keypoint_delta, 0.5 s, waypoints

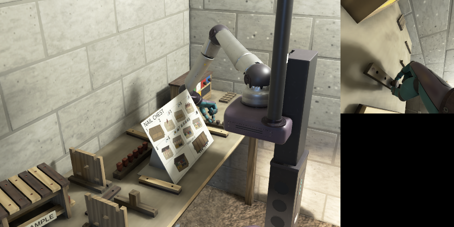R 199 896 1794, 38 87 -32, 65 0 76, 8, tips 15 30 124, 16 62 125, 6 44 72, -10 40 64, -21 40 58. Base. Camera 930, -1 43 90, 100 3 0

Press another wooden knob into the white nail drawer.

R500500500505500506495500494t502517495i502485494m500500493r500500494l500500495 B500500500
